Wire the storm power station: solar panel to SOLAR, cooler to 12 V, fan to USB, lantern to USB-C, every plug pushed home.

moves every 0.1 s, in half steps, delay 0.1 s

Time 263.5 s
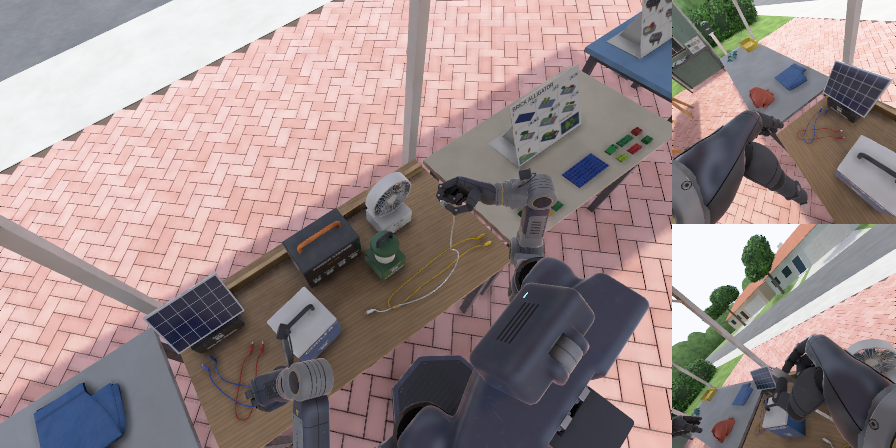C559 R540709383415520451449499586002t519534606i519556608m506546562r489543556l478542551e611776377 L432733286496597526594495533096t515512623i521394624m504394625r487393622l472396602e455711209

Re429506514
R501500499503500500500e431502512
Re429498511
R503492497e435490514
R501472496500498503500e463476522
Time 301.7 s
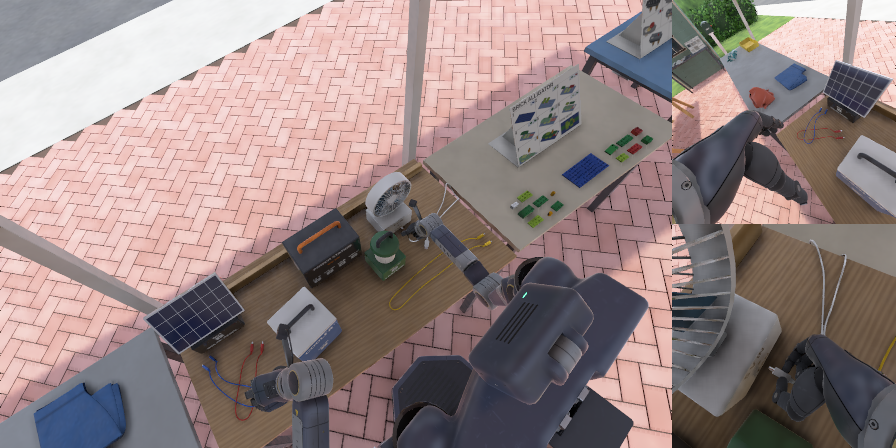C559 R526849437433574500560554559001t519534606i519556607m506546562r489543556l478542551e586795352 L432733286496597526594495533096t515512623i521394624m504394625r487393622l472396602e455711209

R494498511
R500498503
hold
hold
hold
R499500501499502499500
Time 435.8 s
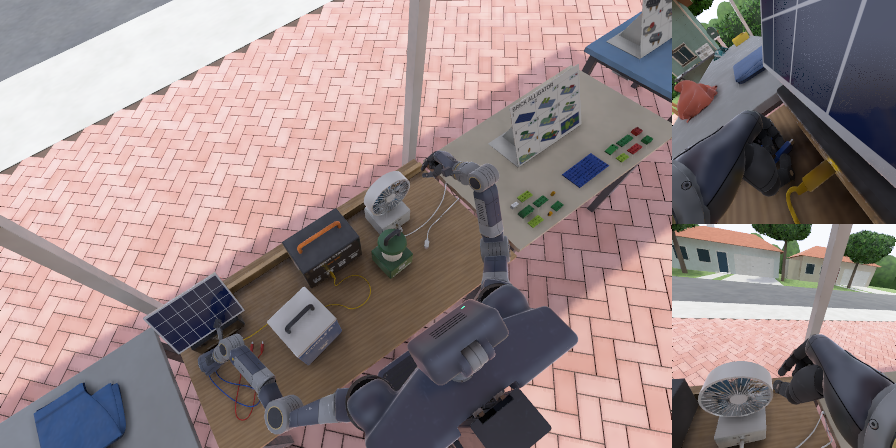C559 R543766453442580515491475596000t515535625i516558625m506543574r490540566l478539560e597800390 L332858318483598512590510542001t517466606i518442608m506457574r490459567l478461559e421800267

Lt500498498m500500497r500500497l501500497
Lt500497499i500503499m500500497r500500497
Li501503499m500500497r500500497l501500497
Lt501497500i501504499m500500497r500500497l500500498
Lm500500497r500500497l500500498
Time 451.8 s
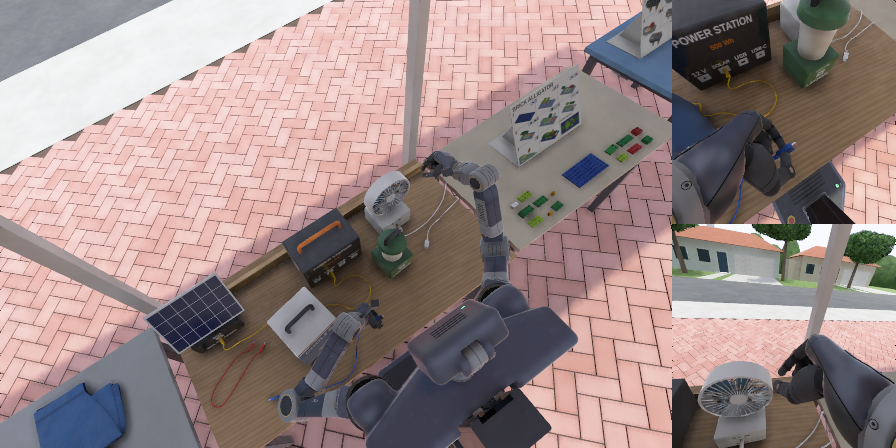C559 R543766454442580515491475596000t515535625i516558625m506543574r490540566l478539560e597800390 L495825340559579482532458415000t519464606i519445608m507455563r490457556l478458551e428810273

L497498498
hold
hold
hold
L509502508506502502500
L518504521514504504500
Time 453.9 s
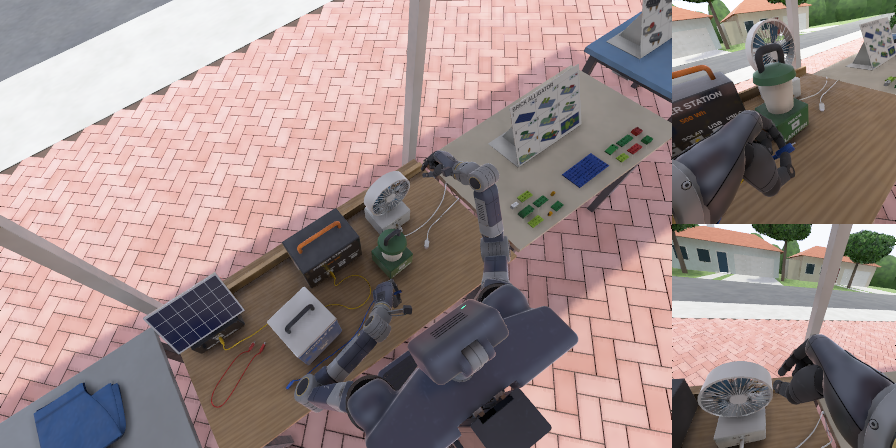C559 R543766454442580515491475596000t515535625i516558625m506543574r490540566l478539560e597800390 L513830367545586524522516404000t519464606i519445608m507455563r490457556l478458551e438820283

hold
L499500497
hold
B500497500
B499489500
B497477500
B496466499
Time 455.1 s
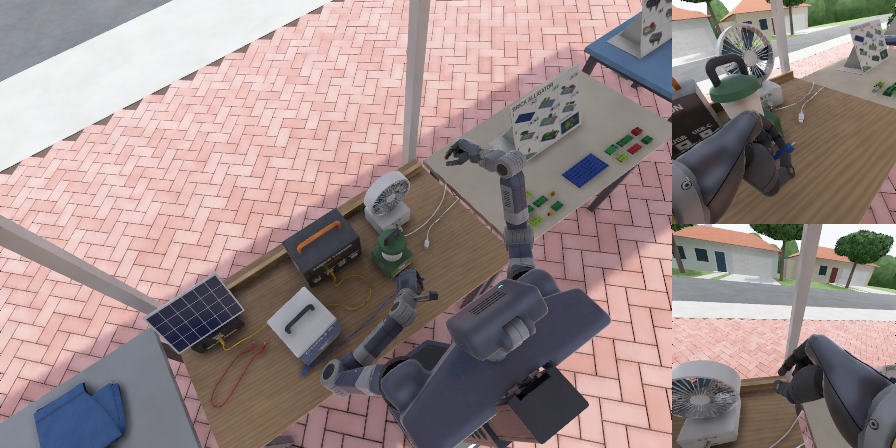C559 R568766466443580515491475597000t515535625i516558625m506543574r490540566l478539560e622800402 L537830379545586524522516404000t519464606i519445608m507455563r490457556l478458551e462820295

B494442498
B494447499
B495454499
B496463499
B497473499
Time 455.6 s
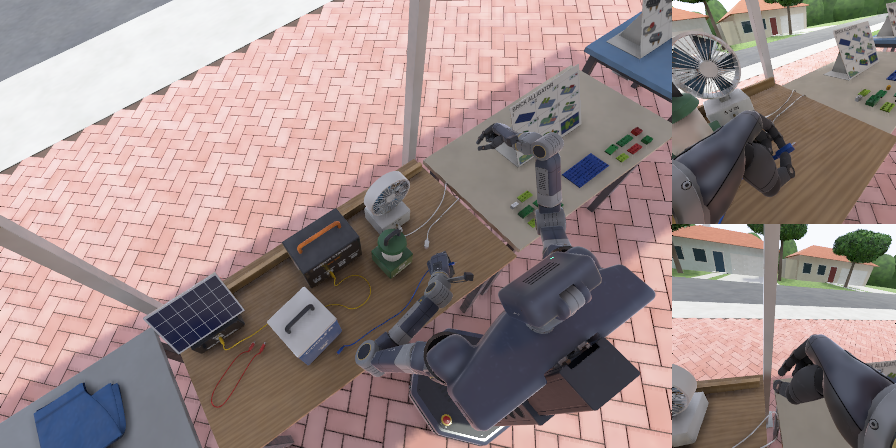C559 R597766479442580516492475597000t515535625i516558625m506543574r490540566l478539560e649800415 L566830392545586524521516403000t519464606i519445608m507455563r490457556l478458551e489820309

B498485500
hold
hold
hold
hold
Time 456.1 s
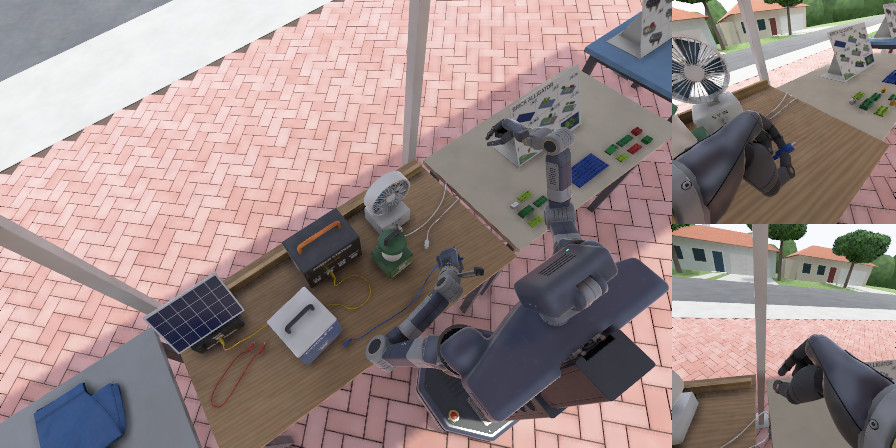C559 R603766482443580516492475597000t515535625i516558625m506543574r490540566l478539560e656800418 L572830395545586524521516403000t519464606i519445608m507455563r490457556l478458551e496820311

hold
hold
hold
hold
L507510516498494503500
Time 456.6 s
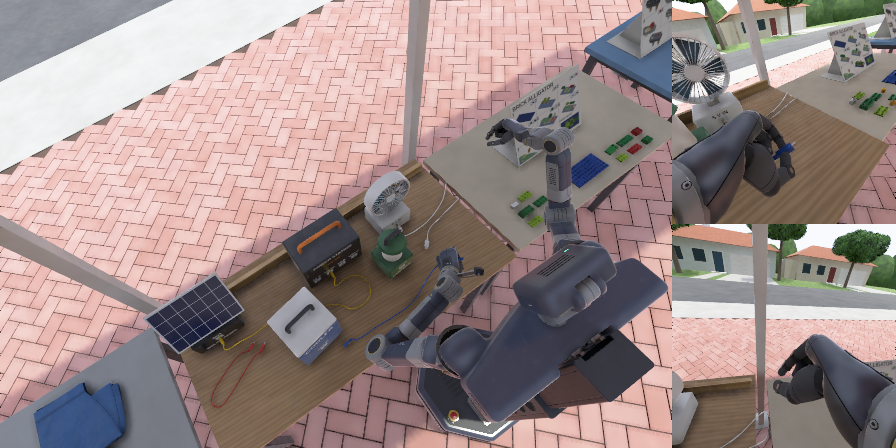C559 R603766482442580516492475597000t515535625i516558625m506543574r490540566l478539560e656800418 L572830395545586524521516403000t519464606i519445608m507455563r490457556l478458551e496820312

L516522538493488507500
L526534561487482513500t500492496i502508496e543504590
L532542574485478517500t500493497i501507496e553492608
L538544575485474517500t500492496i501508496e562484612
L543544571485472517500t501491496i502509495e572476608
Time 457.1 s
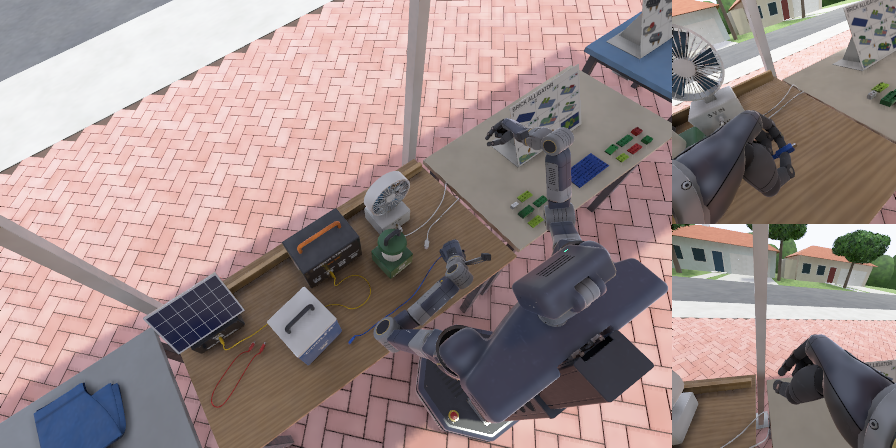C559 R603766482443580516492475597000t515535625i516558625m506543574r490540566l478539560e656800418 L577838408535591521532510406000t518464606i519445608m507455563r490457556l478458551e505821330

L547538560484470514500t501489494i502510494e581470597
L551534551485470512500t501488493i502512492e589468584
L551534543488470511500t502487492i501513491e590470568
L547534534489474510500t503485491i503514490e585474553
L531534519491482506500
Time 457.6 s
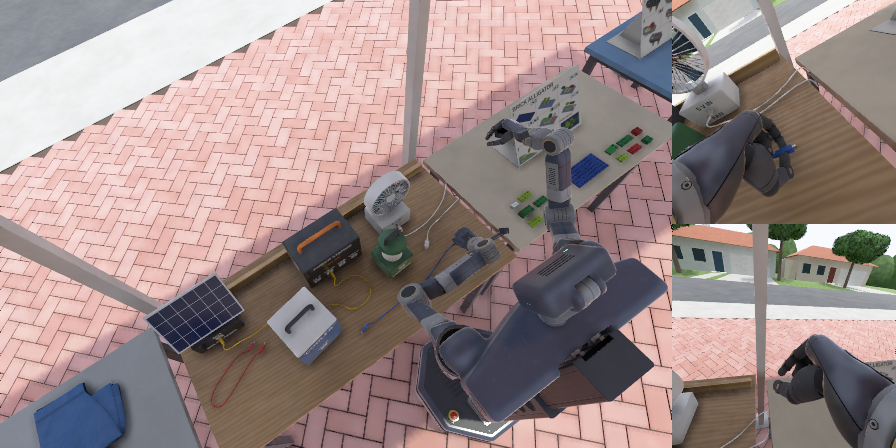C559 R603766482443580516492475597000t515535625i516558625m506543574r490540566l478539560e656800418 L589849424518597514555502417000t517464606i519445608m507455563r490457556l478458551e528813354

L514534508496490502500
L503530502t502487493i503513492
L499524497t501491496i502509495
L499512497t501493497i501507496
hold
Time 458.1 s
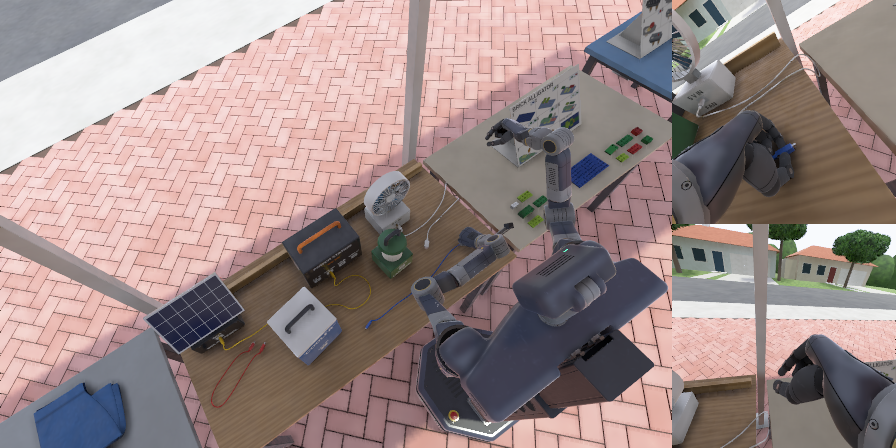C559 R603766482443580516492475597000t515535625i516558625m506543574r490540566l478539560e656800418 L594858427514598511563500422000t518464606i519445609m507455563r490457556l478458551e537813357

Lt501492496i501508495
hold
Lt501493497i501506497
Lt500498499i500502499
Lt500501500i500499500
Lt500502500i500498500
Lt500504501i499496500
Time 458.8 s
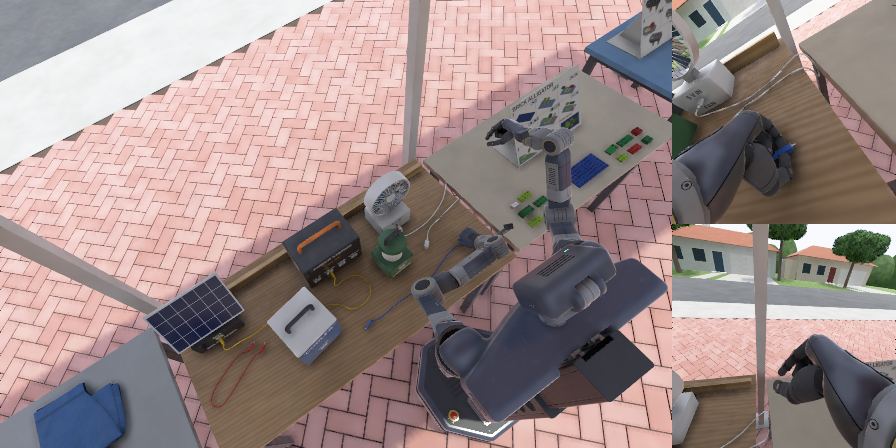C559 R603766482443580516492475597000t515535625i516558625m506543574r490540566l478539560e656800418 L594859427514598511563500422000t517465606i518444609m507455563r490457556l478458551e537813357

Lt500505501i499496500
Lt500507501i499492499m500501505r500500503l501502503
Lt500505500m500501506r500501504l500501503
L499500497t500503499m500500506r500502507l501502505
Li500499500m500500506r500501504l500501503
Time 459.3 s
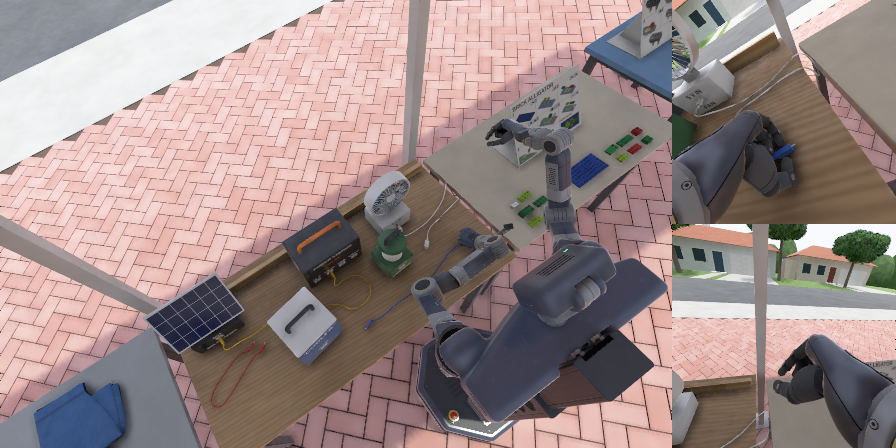C559 R603766482443580516492475597000t515535625i516558625m506543574r490540566l478539560e656800418 L594859427514598511563500422011t517472607i518436608m507456567r490458558l478459553e537813357

Lt500499499m500501505r500499503
Lt500498500m500501504r500500502l500500502
Lr500500502
hold
L499496497r500500502l501500502
L498488499r500501501
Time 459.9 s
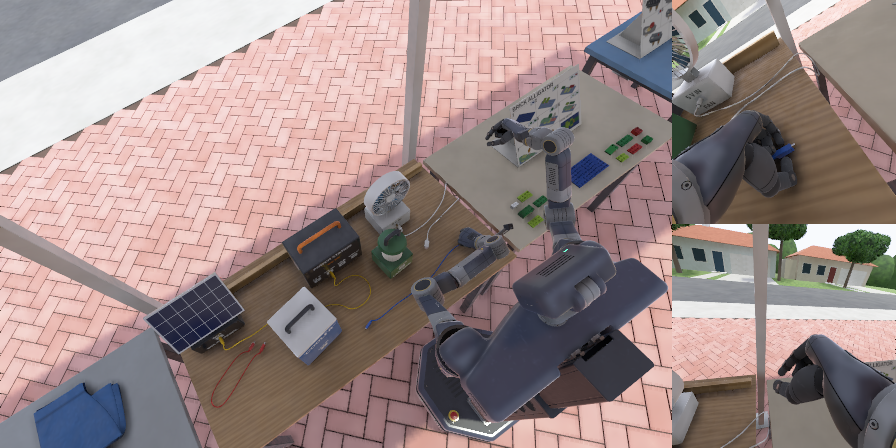C559 R603766482443580516492475597000t515535625i516558625m506543574r490540566l478539560e656800418 L594859427514598511563500422011t518471606i518435608m507457574r490459564l478460558e537813357

L498480499r500501501
L494470494
L489460488
L482450484e481488504
L478448482e478486505
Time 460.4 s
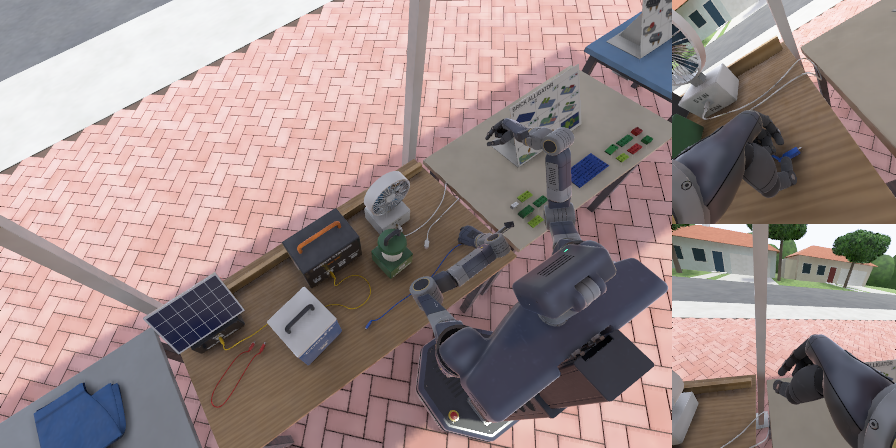C559 R603766482442580516492475597000t515535625i516558625m506543574r490540566l478539560e656800418 L592853426514598511563500422010t517471606i518435608m507457574r490460566l479460559e536812358

L482456484
L487468487
L494482491
hold
hold
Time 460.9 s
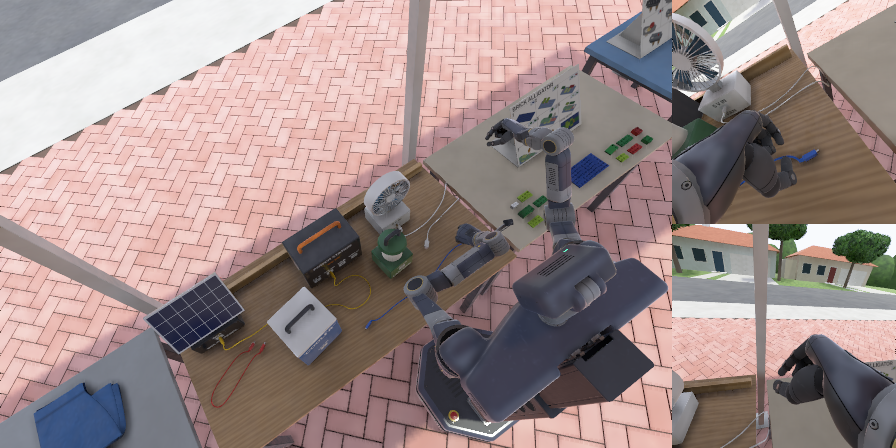C559 R603766482443580516492475597000t515535625i516558625m506543574r490540566l478539560e656800418 L588843423514598511563500422010t517471606i518435608m507457574r490460566l479460559e531810358

hold
L480488490503498502500
L459474479508498503500
L437462468512496503500
L424454462516496505500e437508468
L417450460516496505500e433506463
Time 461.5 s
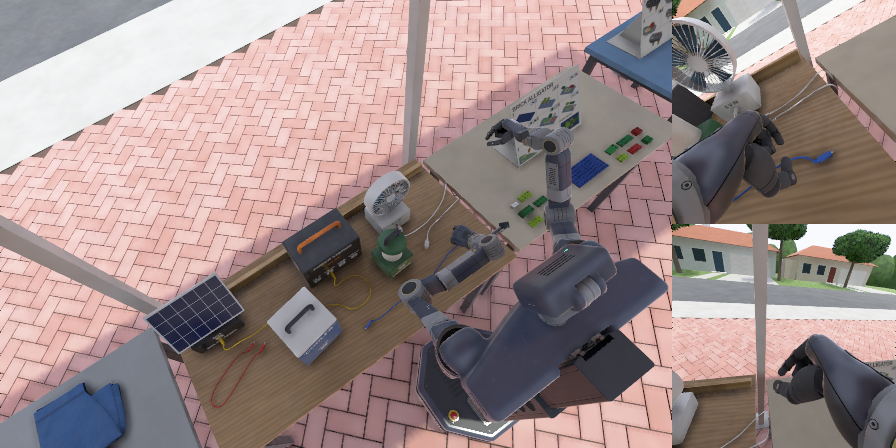C559 R603766482442580516492475597000t515535625i516558625m506543574r490540566l478539560e656800418 L580838419512598517564505423010t517471606i518435608m507457574r490460566l479460559e525812354

L413450458516494505500e435506457
L412448457516494505500e438506452
L413446458517494506500e437502449
L413448458517494506500e441500444
L413448458516494505500e442500438
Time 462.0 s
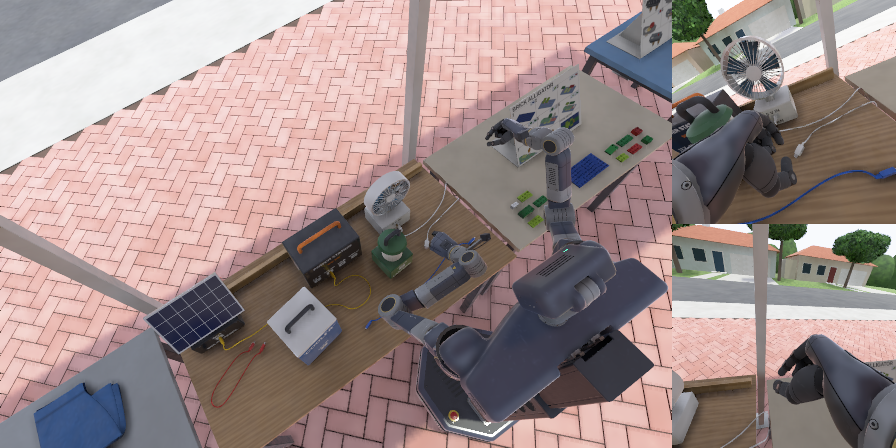C559 R603766482442580516492475597000t515535625i516558625m506543574r490540566l478539560e656800418 L557824409507594533567520429010t517471606i518435608m507457574r490460566l479460559e507813342

L413448458516494505500e445498433
L413450458516494505500e448496425
L418452461516496505500e456496423
L428456464514496504500e464498426
L446468473512496503500e478498441
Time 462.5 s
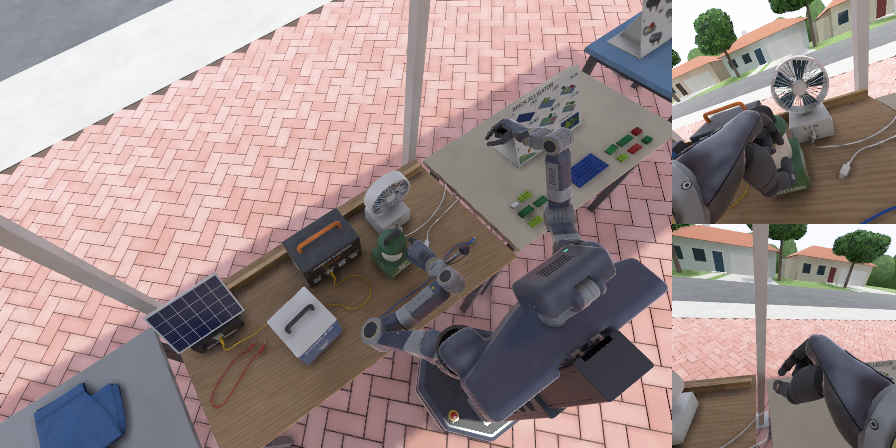C559 R603766482442580516492475597000t515535625i516558625m506543574r490540566l478539560e656800418 L533810399501588547569534436010t517471606i518435608m507457574r490460566l479460559e493813323

L464478482508498503500e488498459
L482490491e494498480
hold
hold
hold
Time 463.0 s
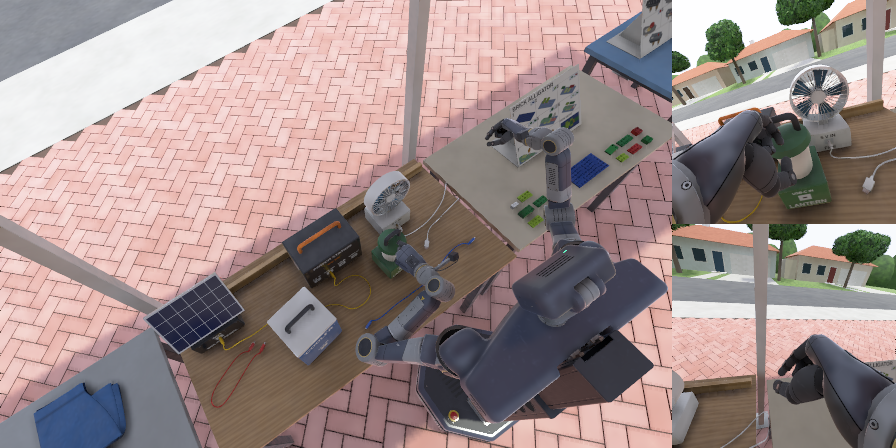C559 R603766482443580516492475597000t515535625i516558625m506543574r490540566l478539560e656800418 L524805396499585552569539439010t517471606i518435608m507457574r490460566l479460559e489813313

hold
B500504502
B498515510
B496530520
L490498489 B495543529
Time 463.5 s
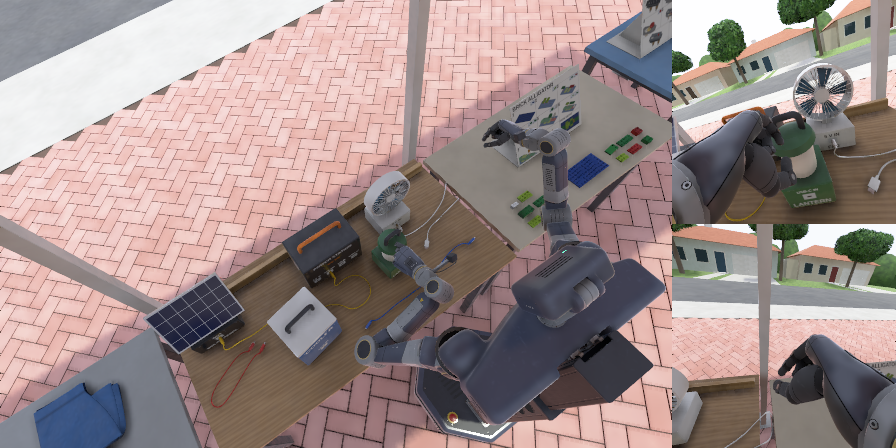C559 R598767481442580514490476597000t515535625i516558625m506543574r490540566l478539560e653800417 L520805393497586552570539440010t517471606i518435608m507457574r490460566l479460559e487812310

B494552534
B493555536
B493553534
B494544530
B496532522
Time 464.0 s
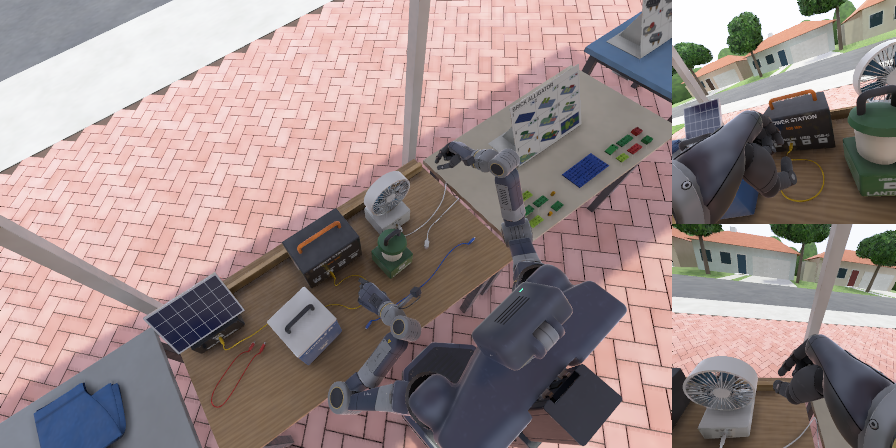C559 R552765458441581507478475594000t515535625i516558625m506543574r490540566l478539560e619800405 L487805361491585552578538450010t517471606i518435608m507457574r490460566l479460559e467812279

B498517512
hold
hold
hold
hold
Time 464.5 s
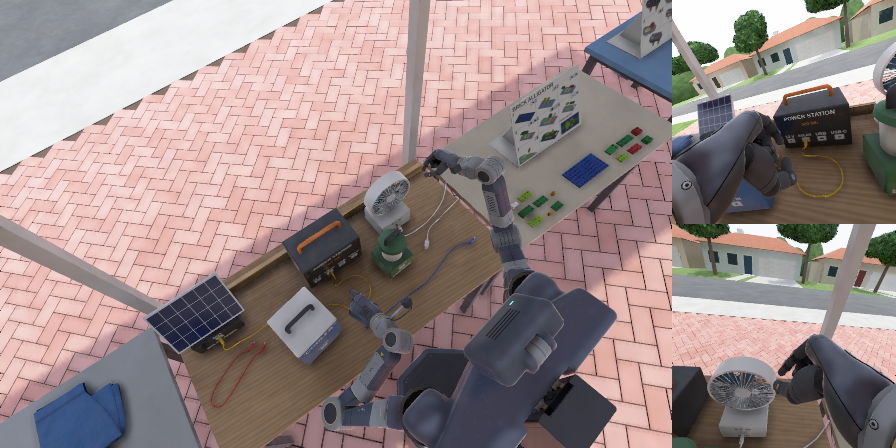C559 R544766454441580505475475594000t515535625i516558625m506543574r490540566l478539560e608800400 L482804355489585551579539452010t517471606i518435608m507457574r490460566l479460559e461812268

hold
hold
hold
L503500500
hold
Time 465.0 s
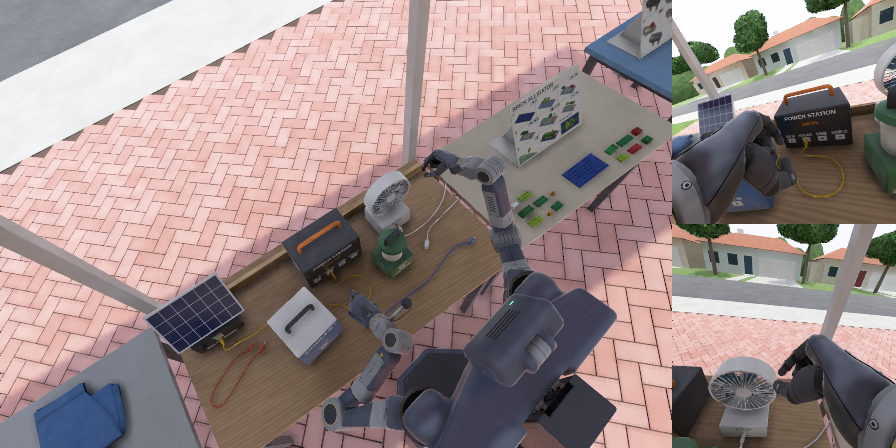C559 R544766453441580505475475594000t515535625i516558625m506543574r490540566l478539560e608800400 L481804355489585551579539452010t517471606i518435608m507457574r490460566l479460559e461812267

hold
L488496489500498500500
L468494479501496499500
L443492467503492500500
L424490456503490500500e508500416
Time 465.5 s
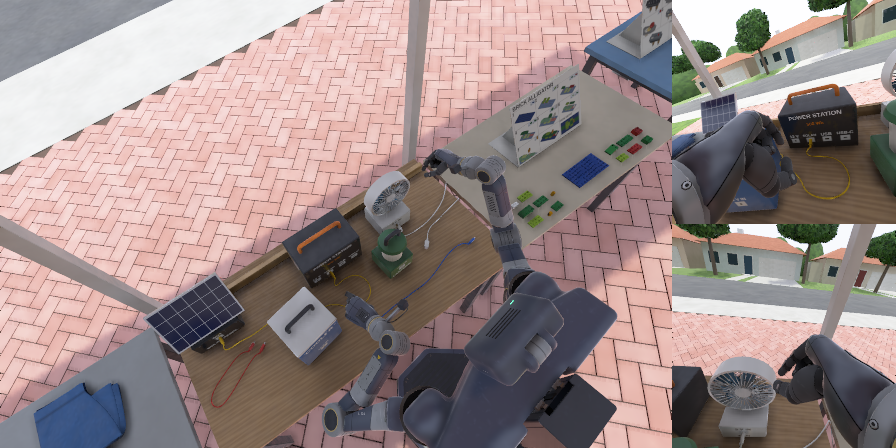C559 R544766454441580505475475594000t515535625i516558625m506543574r490540566l478539560e608800400 L477804352488585551580538454010t517471606i518435608m507457574r490460566l479460559e462813264

L414488449504490498500e514496407
L408486447504488498500e521496411
L408486447503486500500e524496422
L408486447503488500500e526494432
L408488447503488500500e525494442
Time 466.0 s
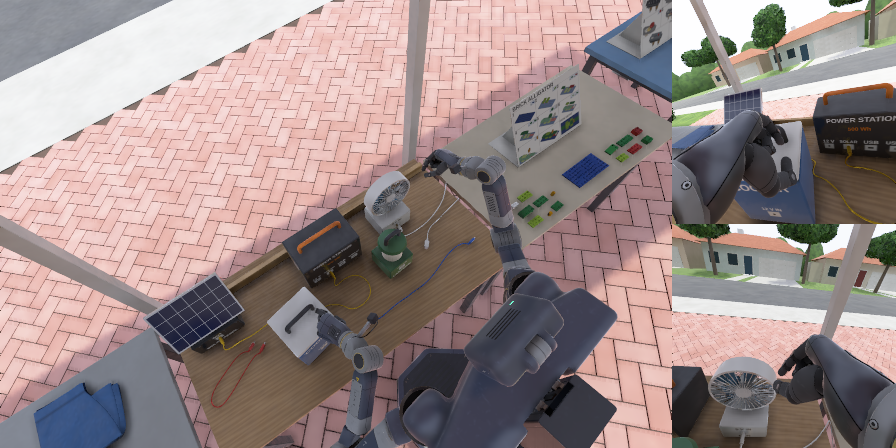C559 R544766453441580505475475594000t515535625i516558625m506543574r490540566l478539560e608800400 L452801339483584552585539465010t517471606i518435608m507457574r490460566l479460559e466812241

L407488448504488498500e522492452
L407486448504486498500e518490459
L408486447503486500500e514488467
L407490448503488500500e510488474
L407498451503488497500e505490480
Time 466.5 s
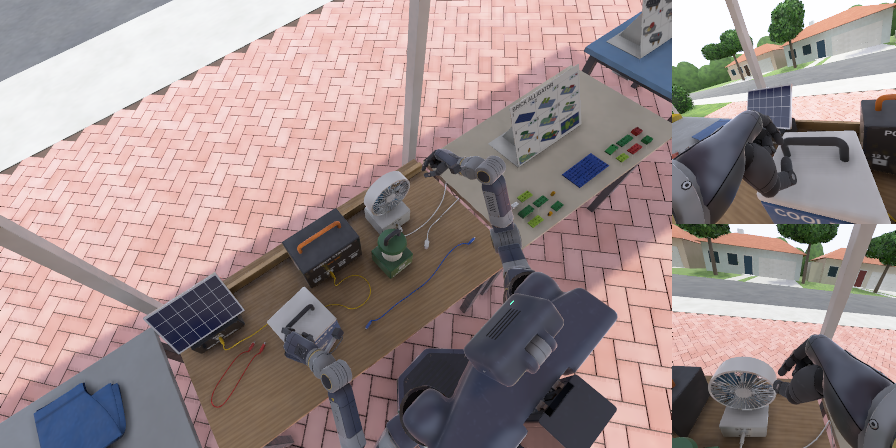C559 R544766454441580505475475594000t515535625i516558625m506543574r490540566l478539560e608800400 L426797325478583552589539476010t517471606i518435608m507457574r490460566l479460559e472810228

L409518458504488493500e504494490
L413542468502488489500e501502501
L423562481502490486500e498508511
L435578495502492483500e495510517
L442590502500492482500e493510523
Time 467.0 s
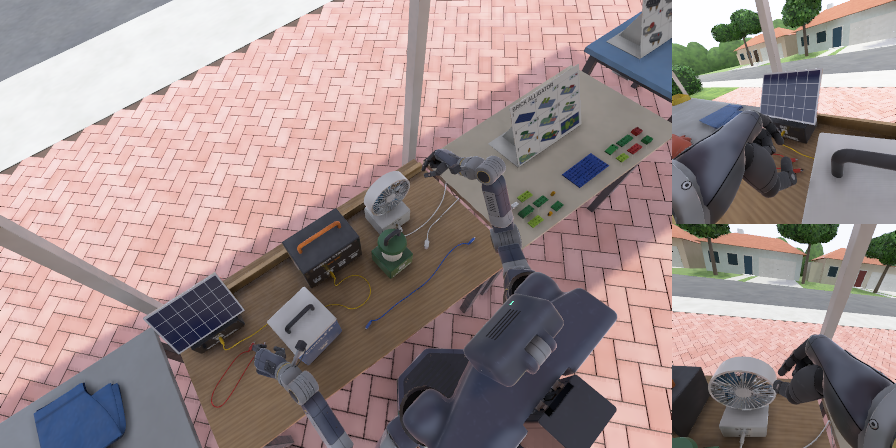C559 R544766453441580505475475594000t515535625i516558625m506543574r490540566l478539560e608800400 L402808317482583552595529486010t517471606i518435608m507457574r490460566l479460559e473809225

L446592503500492479500
L448592504500494479500
L445592504500494482500
L448588504500494482500e476496532
L453580504500494482500e473490533
